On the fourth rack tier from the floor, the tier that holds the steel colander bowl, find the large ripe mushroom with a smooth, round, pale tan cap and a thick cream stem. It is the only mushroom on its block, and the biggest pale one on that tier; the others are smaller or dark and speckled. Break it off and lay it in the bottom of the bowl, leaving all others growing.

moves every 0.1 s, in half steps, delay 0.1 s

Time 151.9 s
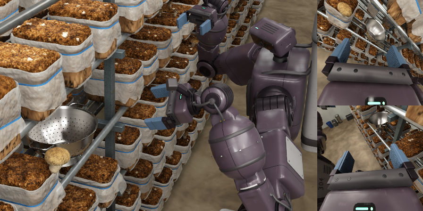C529 R538667703439527425422500563094e568733773 L502668550411534530514457589094e582724507

hold
L488506498497498497500
L467518494488492492500
L447528492482488488500
L433536489476486484480
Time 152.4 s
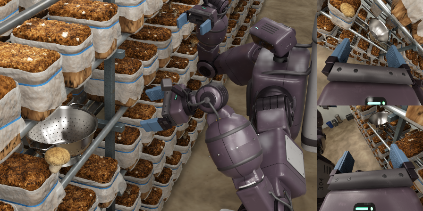C529 R538667703439527425422500563094e568733773 L499669550411537527511460591094e582722506

L423540487476488484500
L418542485474488485500
L415544484476490488500
L414544482476494490500
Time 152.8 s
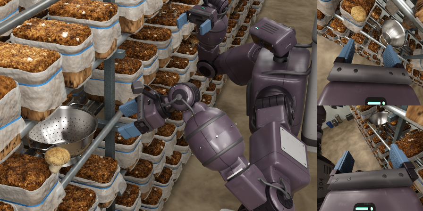C529 R538667703439527425422500563094e568733773 L481679547415552509497478598074e578710504

L416542481478498494500
L418540480480500498500
L428534483481500501500
L442528485486502502500
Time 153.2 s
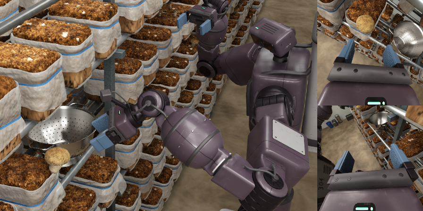C529 R538667703439527425422500563094e568733773 L466687543417556500495492600074e572699505

L461520490490502502500
L476512495
hold
L496500502
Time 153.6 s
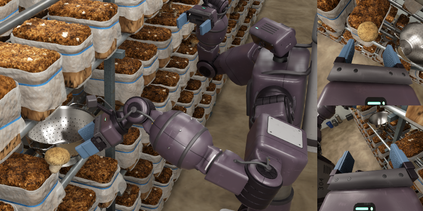C529 R538667703439527425422500563094e568733773 L456691541417555496496500600074e568694505

L500500500
hold
hold
L486506497501500502500
L466516492500500506500
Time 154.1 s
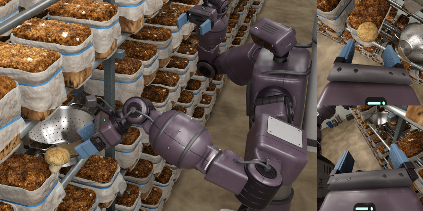C529 R538667703439527425422500563094e568733773 L456691541417555496496500600074e568694506

L448522489499500509500
L442526490500500511500
L445522493500500511500
L453522496500500511500
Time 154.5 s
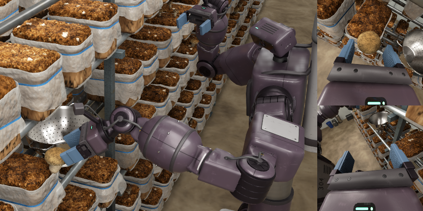C529 R537667703439527425422500563094e568733773 L445696539413550496496500600074e564691507

L462516498499500509500
L471514499499500507500e482490508
L480506500500500504500e487490505
Le496496502
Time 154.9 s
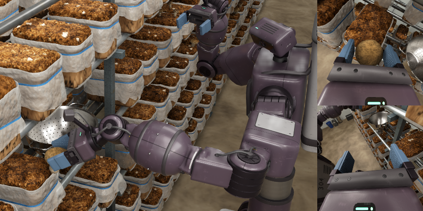C529 R537667703439527425422500563094e568733773 L438699538411545496495500600074e560689509

L500500500
L502504499500500500497
hold
L500500500
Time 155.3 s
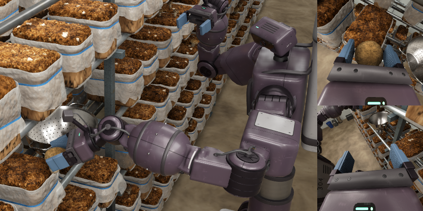C529 R537667703439527425422501563094e569734773 L437700538410544496496500600074e559688509

hold
hold
hold
L500500500500500500497
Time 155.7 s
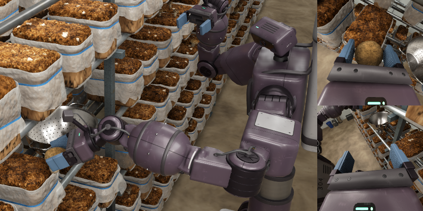C529 R538667703439527425422500563094e569733773 L437699538410544496496500600071e559689509

L500500500500500500497
hold
L500500500500500500497
hold
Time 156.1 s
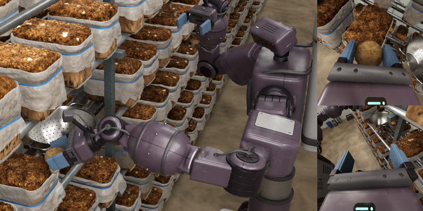C529 R538667703439527425422500563094e569733773 L437699538410544496495500600067e559689509

L500500500500500500497
hold
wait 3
L501500502500508500500
L500500504500516500500
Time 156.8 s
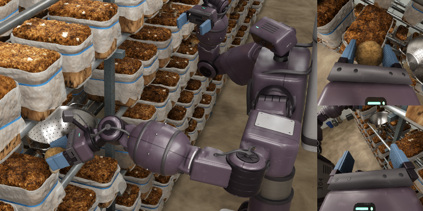C529 R538667703439527425422500563094e569733773 L437699538410544496495500600066e559689509

L500500504500524500500
L502496504500526500500
L504490500500522500500
L510482498500518500500
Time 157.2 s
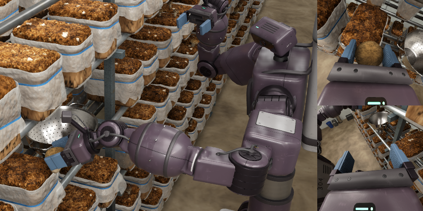C529 R538667703439527425422500563094e569733773 L438699539411544509510500599066e561687508

L519478499
L526474500
L533476506
L534480509
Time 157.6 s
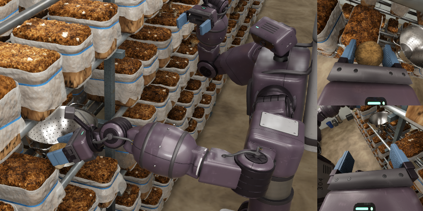C529 R538667703439527425422500563094e569733773 L441695538412544516518500598066e564688507

L523490508
L508496503
hold
hold
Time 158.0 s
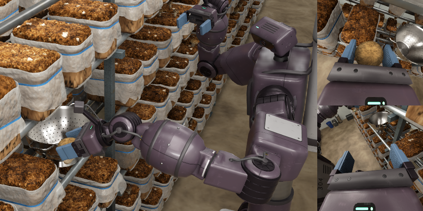C529 R538667703439527425422500563094e569733773 L446692540412544516518500598066e567691506

L510494520508496499500
L521490539519492499500
L526490556527488497500
L523494566529486497500
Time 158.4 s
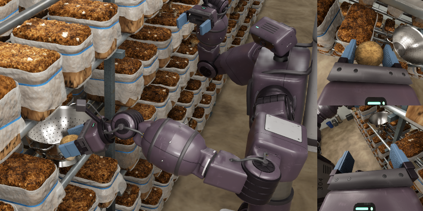C529 R538667703439527425422500563094e569733773 L448691544412544517515494599066e568692506

L516500576532484498500
L510506580534484499500
L502510582535484501500
L495514582533484501500
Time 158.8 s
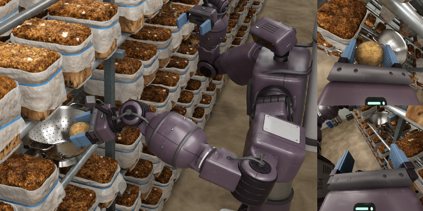C529 R538667703439527425422500563094e569733773 L451691559410541517504471596066e565693507

L489518578530486500500e454482519
L486520571528488499500e452490520
Re496500500 L483520563525490498500e447522524
L479520563523492499500
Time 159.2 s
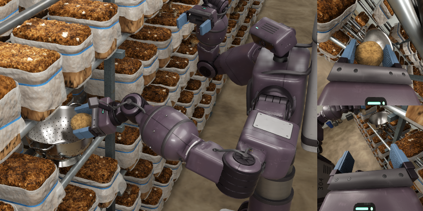C529 R538667703439527425422500563094e568734773 L450694573409537516496453588066e555690510

L473522565521492498500
L466528569518492492500
L458532572515494489500
L454536567507498486500
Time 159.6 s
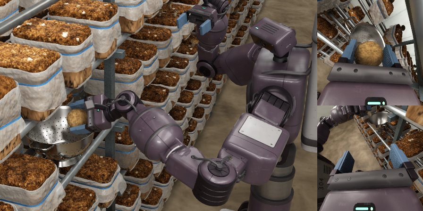C529 R538667703439527425422500563094e568733773 L444700588408537515488438578066e541703518

L452542561501500482500
L455546553495504478500
L458552546490508476500
L466552534487510475500
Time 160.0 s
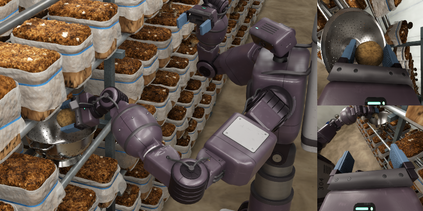C529 R538667703439527425422500563094e568733773 L434709602414548516480439577066e527711531

L477550523486510476500
L486548514484512478500
L494546507484512478500
L500542500486512478500
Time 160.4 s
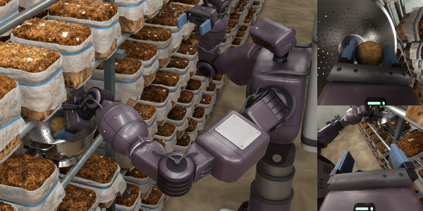C529 R538667703439527425422500563094e568733773 L428719607425564516476451584066e520712538

L505538496486512476500
L507532495489512479500
L508528494490510480500
L508522494491506484500
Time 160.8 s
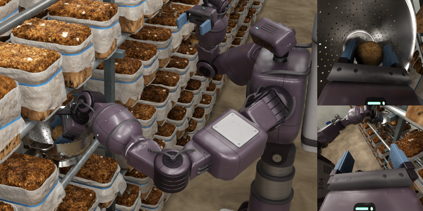C529 R538667703439527425422500563094e568733773 L428728607438577515477463590066e518711541

L506514498494504490500
L504506498
L502502499499502498500
hold
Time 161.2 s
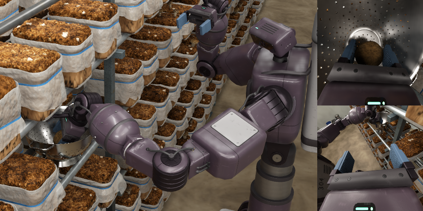C529 R537667703439527425422500563094e568733773 L430731606445582514478469592066e517710542

hold
hold
L500504500
L500508500
L500510500
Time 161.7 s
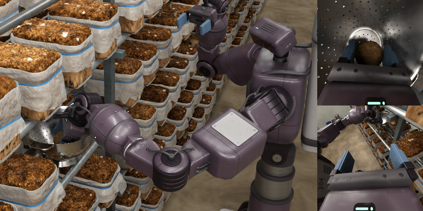C529 R538667703439527425422500563094e568733773 L430732606445582514478469593066e517711542

L500510500
L500510500
L500500500
hold
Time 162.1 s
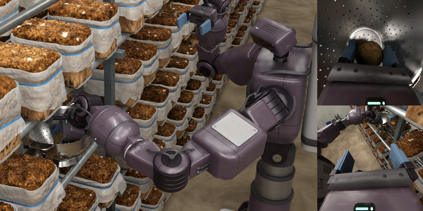C529 R538667703439527425422500563094e568733773 L429733606445582514478469593066e517711541

hold
hold
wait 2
L500500500500500500515
hold
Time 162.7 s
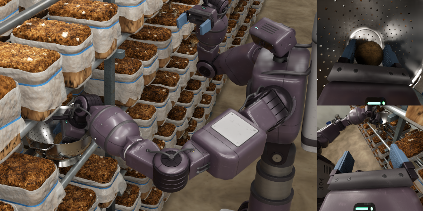C529 R537667703439527425422500563094e568733773 L429733606445582514478469593066e517711542

hold
hold
hold
hold
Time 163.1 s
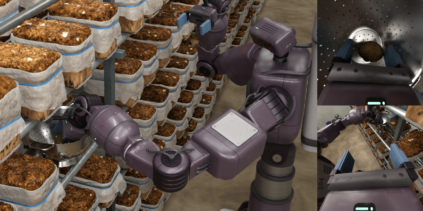C529 R538667703439527425422500563094e568733773 L430733606445582514478469593081e517711542

L498496501501498502500
L497488503502496506500
L493478505507492512500
L492468506510488518500
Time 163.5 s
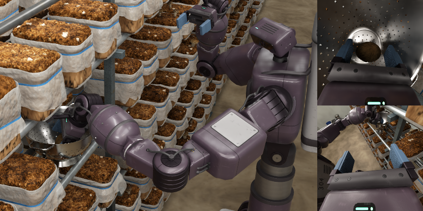C529 R538667703439527425422500563094e568733773 L429732606444581514477468592081e517711542

L494464507510486520500
L496460506511486521500
L500458504512486523500
L504456500512486523500
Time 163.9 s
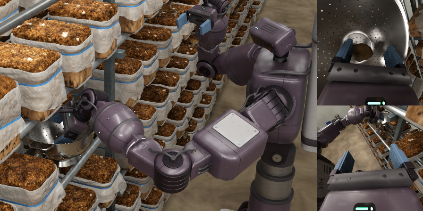C529 R538667703439527425422500563094e568733773 L428723608430570514474457586081e518711540

L510456498512486523500
L518454497512486523500
L531454496512486523500
L547450493510488524500
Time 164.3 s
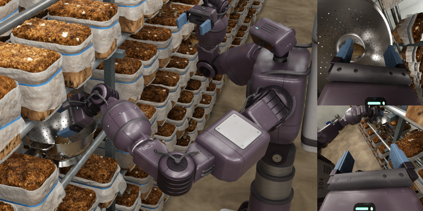C529 R537667703439527425422500563094e568733773 L431714607418556511473445579081e521711537

L559448491507490521500
L569452489502492516500
L574458486496496512500
L577464487491500504500
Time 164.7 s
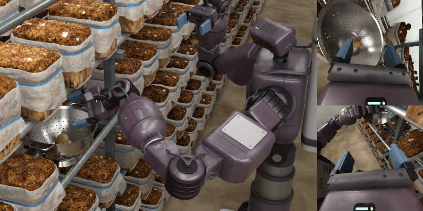C529 R538667703439527425422500563094e568734773 L444703606410543507477439576081e526709531

L582468488486504497513
L588474487479508491500e534448466
L592480486475512487500
L588486487475514482500
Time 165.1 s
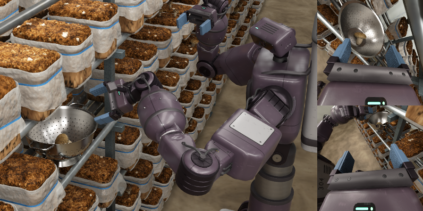C529 R538667703439527425422500563094e568734773 L462697603411546506479448583094e533699524

L580492488476514480500
L566494492480512482500
L548496495484510487500
L524498496
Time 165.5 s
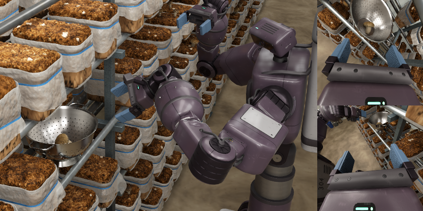C529 R538667703439527425422500563094e568734773 L477695601418557505481464592094e541686518

hold
hold
hold
hold
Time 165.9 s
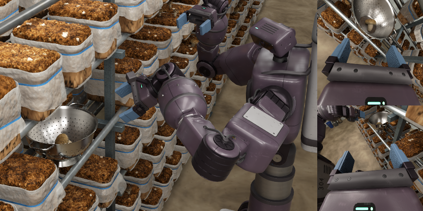C529 R537667703439527425422500563094e568734773 L479695601419558505482467593094e543683517

hold
hold
hold
hold
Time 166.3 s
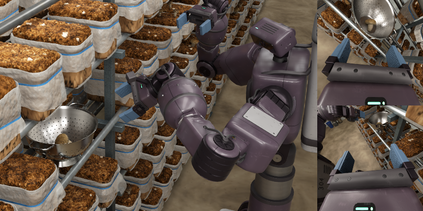C529 R538667703439527425422500563094e568733773 L479695601419558505482467593094e543683517

hold
hold
hold
hold
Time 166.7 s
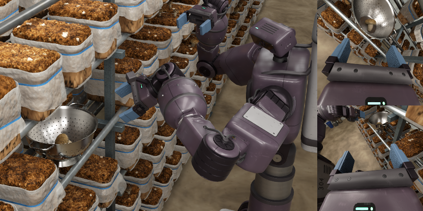C529 R538667703439527425422500563094e568733773 L479695601419558505482467593094e543683517

done
